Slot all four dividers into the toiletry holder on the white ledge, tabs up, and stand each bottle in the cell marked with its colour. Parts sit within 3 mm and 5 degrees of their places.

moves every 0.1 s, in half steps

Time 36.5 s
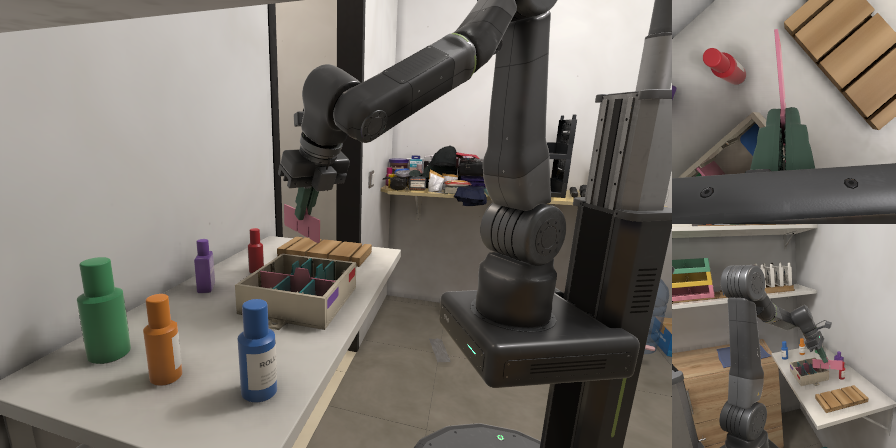C514 R484543428475589537583500556003e575446429

R518494423501434502500
R518498426501434502500
R515502432499442503500
R513508443499452503500
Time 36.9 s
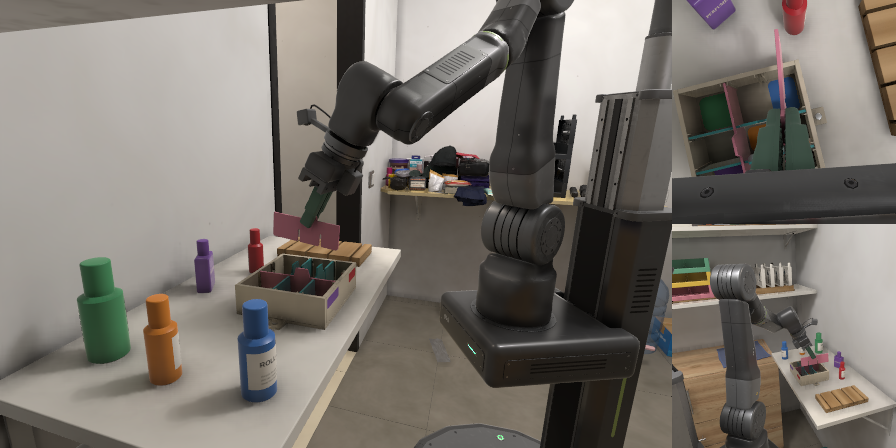C514 R488543411457588521544500590003e583444432

R509514460501468502500
R506514477500484500500
R503508491
R502502499498498501500
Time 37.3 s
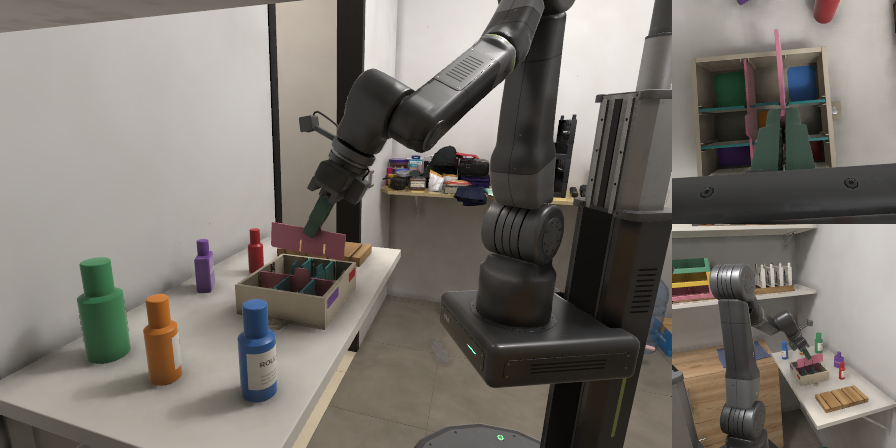C514 R489545406455588516533500594003e584444431

hold
R499500503500500500500
hold
R500500500
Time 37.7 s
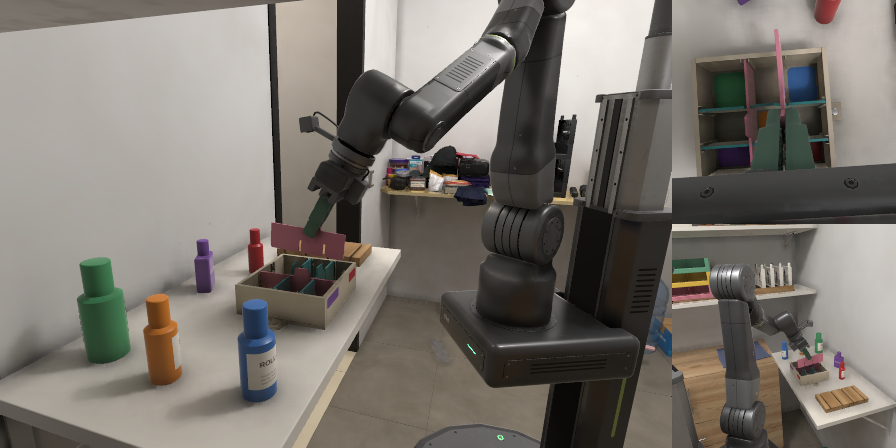C514 R489545406455588516533500595003e584444432

R500504500
R498512501
R498518501
R501522502
